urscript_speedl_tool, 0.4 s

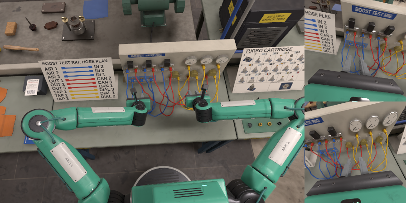R 211 969 439, -5 66 75, 100 0 6, 24. L -71 973 421, -6 67 74, 100 1 6, 24. Base. Camera 1270, 0 93 37, 100 0 0

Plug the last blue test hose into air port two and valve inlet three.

speedl(in_tool([0.000, -0.001, 0.003, 0.00, 0.00, 0.00]), a=5) # right
rq_move(201) # right
speedl(in_tool([0.001, -0.002, 0.002, 0.00, 0.00, 0.00]), a=5) # left
rq_move(198) # left
set_base([0.000, 0.000, 0.000])
